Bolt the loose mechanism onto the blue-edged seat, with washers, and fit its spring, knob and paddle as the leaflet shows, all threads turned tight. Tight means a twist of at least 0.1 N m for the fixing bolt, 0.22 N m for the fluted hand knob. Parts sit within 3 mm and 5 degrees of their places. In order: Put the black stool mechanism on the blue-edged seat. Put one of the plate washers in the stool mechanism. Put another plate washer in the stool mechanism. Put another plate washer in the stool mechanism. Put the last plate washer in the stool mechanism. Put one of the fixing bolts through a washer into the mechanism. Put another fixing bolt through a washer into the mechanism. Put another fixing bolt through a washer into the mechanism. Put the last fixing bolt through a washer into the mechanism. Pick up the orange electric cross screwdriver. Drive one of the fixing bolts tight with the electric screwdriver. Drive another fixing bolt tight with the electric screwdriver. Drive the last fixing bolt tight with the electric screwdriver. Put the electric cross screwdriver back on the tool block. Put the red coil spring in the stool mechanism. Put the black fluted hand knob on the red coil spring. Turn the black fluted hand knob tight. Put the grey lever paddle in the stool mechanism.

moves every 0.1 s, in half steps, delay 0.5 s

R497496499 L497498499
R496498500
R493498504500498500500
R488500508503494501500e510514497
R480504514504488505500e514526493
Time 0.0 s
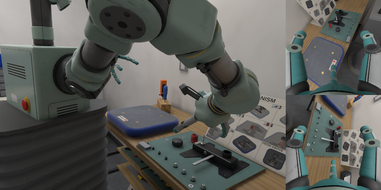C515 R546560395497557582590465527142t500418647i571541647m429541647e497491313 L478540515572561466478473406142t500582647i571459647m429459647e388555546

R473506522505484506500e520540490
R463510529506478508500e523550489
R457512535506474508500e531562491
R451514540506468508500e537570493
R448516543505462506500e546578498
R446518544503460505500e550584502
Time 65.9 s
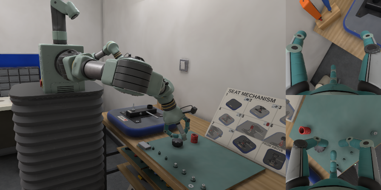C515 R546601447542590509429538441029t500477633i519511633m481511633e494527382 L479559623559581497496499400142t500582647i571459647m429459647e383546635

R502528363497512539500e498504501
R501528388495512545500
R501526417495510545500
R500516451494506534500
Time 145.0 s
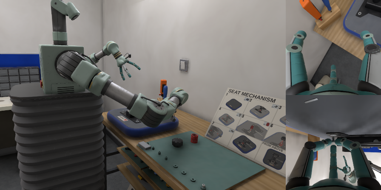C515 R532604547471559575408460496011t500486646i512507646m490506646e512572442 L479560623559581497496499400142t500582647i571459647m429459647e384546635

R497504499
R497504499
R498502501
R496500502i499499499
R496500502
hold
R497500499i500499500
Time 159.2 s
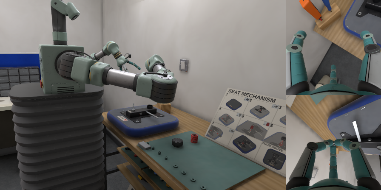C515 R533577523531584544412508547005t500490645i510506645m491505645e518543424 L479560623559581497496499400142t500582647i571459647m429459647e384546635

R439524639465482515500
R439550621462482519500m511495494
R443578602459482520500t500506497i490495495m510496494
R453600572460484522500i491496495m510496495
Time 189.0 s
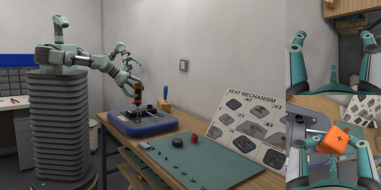C515 R496568515579562506512493401044t500462647i524514645m479512645e381522499 L477559703548581466443499418142t500582647i571459647m429459647e404546764

hold
hold
hold
hold
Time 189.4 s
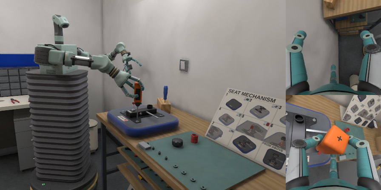C515 R496568515579562506512493401044t500462647i524514645m479512645e381522499 L477559703548581466443499418142t500582647i571459647m429459647e404546764

hold
hold
hold
hold
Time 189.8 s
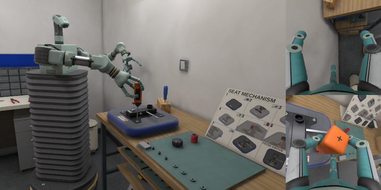C515 R496568515579562506512493401044t500462647i524514645m479512645e381522499 L477559703548581466443499418142t500582647i571459647m429459647e404546764

hold
hold
hold
hold
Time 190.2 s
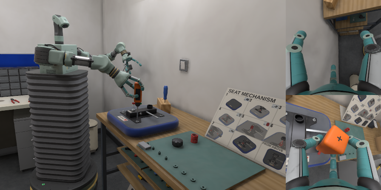C515 R496568515579562506512493401044t500462647i524514645m479512645e381522499 L477559703548581466443499418142t500582647i571459647m429459647e404546765

hold
R497508499
hold
hold
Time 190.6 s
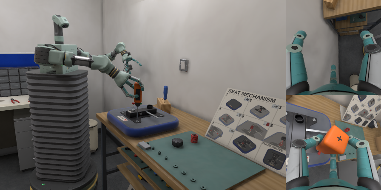C515 R496568515579562506512493401044t500462647i524514645m479512645e381522499 L477559703548581466443499418142t500582647i571459647m429459647e404546764

Ri486478490m503483495
hold
hold
hold
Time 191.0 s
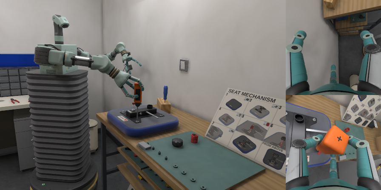C515 R496568515578562506512493401044t500462647i524514645m478512645e381522499 L477559703548581466443499418142t500582647i571459647m429459647e404546765

hold
hold
hold
Ri484478488
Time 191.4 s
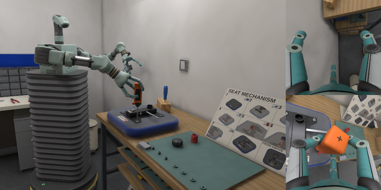C515 R496568515578562506513493401044t500462646i524514645m478512645e381522499 L477559703548581466443499418142t500582647i571459647m429459647e404546765

hold
hold
Rt501528489i481478487
hold
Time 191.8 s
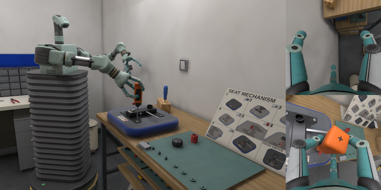C515 R497568515578562506513493401045t500463646i526515646m479514645e381522499 L477559703548581466443499418142t500582647i571459647m429459647e404546765

hold
Rt501528490i480478487m501478494
hold
hold
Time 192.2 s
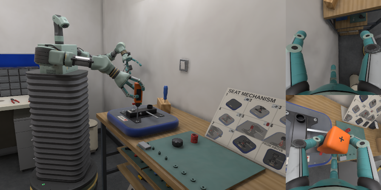C515 R496569516578562507515493401045t500465645i527515646m480515646e381522499 L477559703548581466443499418142t500582647i571459647m429459647e404546765

R497496495
R497488495
R497484495
R497484495500504500500
R498484496499496498500
R499484498499488498500
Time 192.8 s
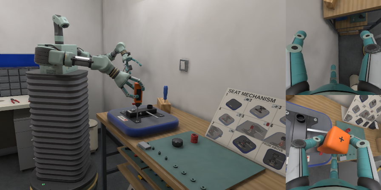C515 R496568516578562507515493401045t500465645i527515646m480515646e381522499 L477559703548581466443499418142t500582647i571459647m429459647e404546765

R500484500501480497500t501530489i485478489m504483494
R501484502501476497500
R500484504501474497500
R497490504502474499500
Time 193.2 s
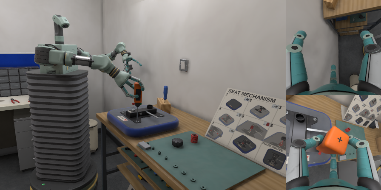C515 R496568515577563507514493401044t500463646i524514645m478512646e381522499 L478560703548581466443499418142t500582647i571459647m429459647e404546765

R496496502
hold
R498496501
R496496502500498500500t501531488i489478490m506486494
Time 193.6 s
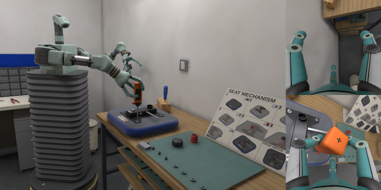C515 R497566515577562514524493403044t500462647i521514645m476510646e381522499 L477559703548581466443499418142t500582647i571459647m429459647e404546765

hold
hold
hold
R496484502
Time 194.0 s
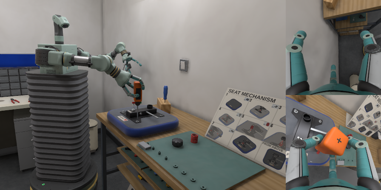C515 R497566515575562522533493406044t500462647i521515645m476510646e381524499 L477559703548581466443499418142t500582647i571459647m429459647e404546765

R496472502
R495452507500502500500
R487440515497504499500
R471430536496504500500
R453428559492504502500
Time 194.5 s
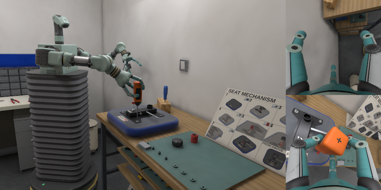C515 R497566515575562522534493406044t500462646i521514645m476510645e382524499 L477559703548581466443499418142t500582647i571459647m429459647e404546765

R433438586491502504500
R419452602492502506500
R413474614497502504500e469480491
R416494619503502501500e476492492
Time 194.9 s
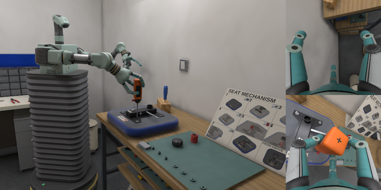C515 R497562515575562522533493406044t500462646i521514645m476510645e381522499 L478559703548581466443499418142t500582647i571459647m429459647e404546765

R427522618506502499500e492500497
R438544615
R454560596505500497500i490478491m507485494
R468560576503498496500
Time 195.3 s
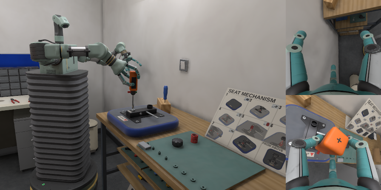C515 R489553526575564518532489406044t500462646i521514645m476510645e376517498 L477559703548581466443499418142t500582647i571459647m429459647e404546765

R479542548
hold
R492506511
R495498503501498502500
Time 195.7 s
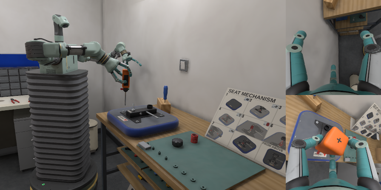C515 R477554543575564517530490405044t500462646i521514645m476510645e373516496 L477559703548581466443499418142t500582647i571459647m429459647e403546765

R496498502
hold
hold
R498504501
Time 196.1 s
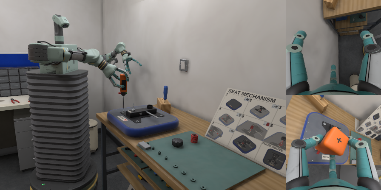C515 R474562553576563518531491405044t500462646i521514645m476510645e375519497 L478560703548581466443499418142t500582647i571459647m429459647e404546765

R497512499501500497500
R497516499
R497516499
hold
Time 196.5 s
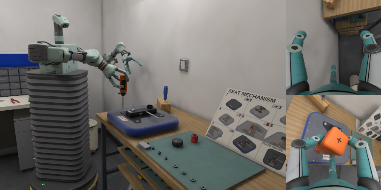C515 R473563553575563519531491405044t500462646i521514645m476510645e375519497 L477559703548581466443499418142t500582647i571459647m429459647e404546765

hold
Ri491478492m508485494
hold
hold
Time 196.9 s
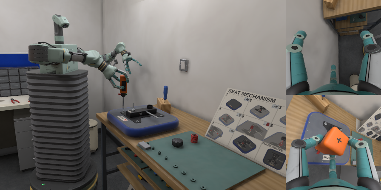C515 R473565553575563519532491406044t500462646i521514645m476510645e375520497 L477560703548581466443499418142t500582647i571459647m429459647e403546765

R496500502
R496504502
R496506502
R498506501
R497506499
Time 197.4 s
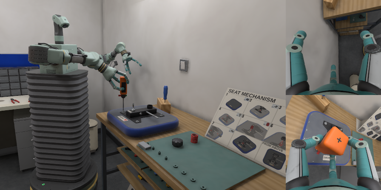C515 R473566553576563519531491405044t500462646i522514645m476510645e375521497 L477560703548581466443499418142t500582647i571459647m429459647e404546765

hold
R497506499
hold
R497508499
